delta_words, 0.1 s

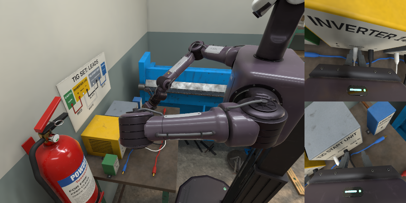R -70 672 846, -54 81 24, 58 15 80, 38. L -141 711 603, -53 82 23, 16 -17 97, 13. Base. Camera 756, -1 57 82, 100 1 0

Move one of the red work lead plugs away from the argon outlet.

R right 14 down 2 away 23 tipaway 1 cw 9 tipright 1 L left 1 away 1 tipaway 0 close 13
